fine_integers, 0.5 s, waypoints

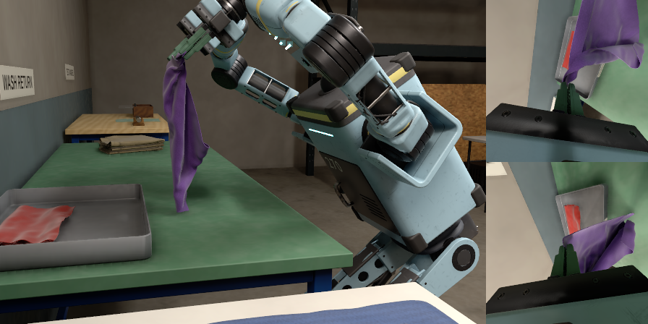R 571 -67 396, 71 14 -69, -69 -2 -72, 2. L 561 142 400, 72 -8 -69, -69 -4 -72, 3. Base. Camera 681 1213 339, -22 -96 -17, -97 23 1
57099,-6726,39643,-17770,16412,-6131,220,56114,14159,40040,-17768,17707,-8349,259,0,0,0

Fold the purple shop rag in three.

60030,-6072,46686,-16419,15432,-7733,151,59268,14966,47084,-16225,16552,-9600,207,0,-4,0
